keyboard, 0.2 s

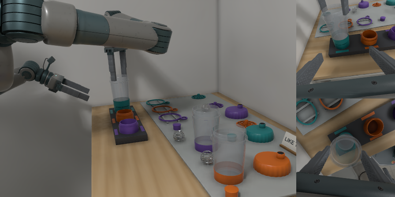R -152 233 1286, 0 100 0, -42 0 -91, 84. L -302 295 1235, 85 50 17, 19 0 -98, 128. Base. Camera 427, -2 26 96, 100 7 0

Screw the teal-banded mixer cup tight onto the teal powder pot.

R> e2 x10
